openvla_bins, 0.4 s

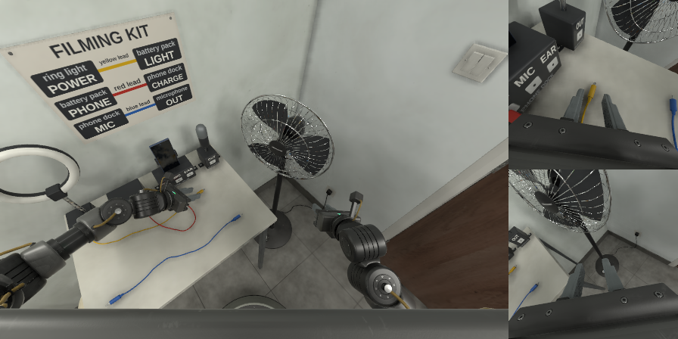R 218 124 664, -10 -19 98, 99 8 12, 34. L -240 94 818, 47 -7 88, 79 49 -38, 34. Base. Head 0 52. Camera 740, 0 -61 -79

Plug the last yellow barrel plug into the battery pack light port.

128 128 128 128 128 128 78 136 127 145 128 128 128 78 128 128 128 128 128
